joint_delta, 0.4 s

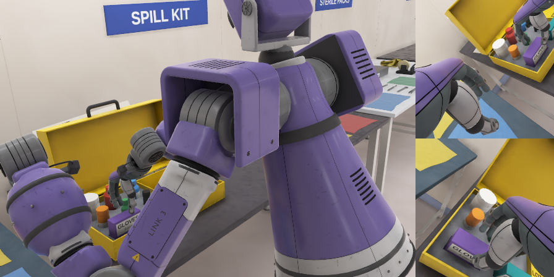R joints 80 2 -86 95 23 -93 86, 448 131 119, 1 1 -100, 100 2 1, 41, tips 15 18 125, 24 75 125, 6 75 125, -10 40 66. L joints 18 40 29 122 63 -96 -17, 385 360 203, 0 0 -100, -91 42 0, 50, tips 15 -14 124, 24 -79 125, 6 -80 125, -10 -40 66. Torso joints 483. Base. Camera -368 647 649, 65 -68 -35, -73 -68 -4

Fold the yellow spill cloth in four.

R528632519664553499454503t500498500i500502500m500502500r500500500 L500500500501500500501499t500500500i500500500m500500500r500500500
